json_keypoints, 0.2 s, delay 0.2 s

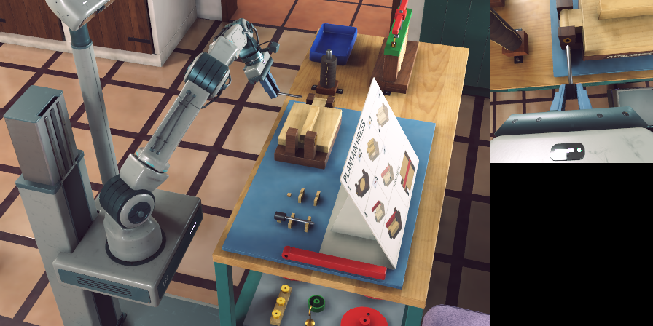R 277 603 68, 48 0 -88, 1 -100 1, 20. Base. Camera 813 -1171 1398, -26 71 -66, 95 31 -4
{"arm": {"points": [218.9, 603.0, 172.8, 276.5, 623.0, 67.5, 276.7, 582.5, 67.7]}, "base": [0.0, 0.0, 0.000]}

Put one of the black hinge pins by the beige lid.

{"arm": {"points": [236.4, 604.0, 161.9, 294.5, 613.5, 56.9, 294.5, 593.5, 57.0]}, "base": [-0.1, 0.0, 0.000]}
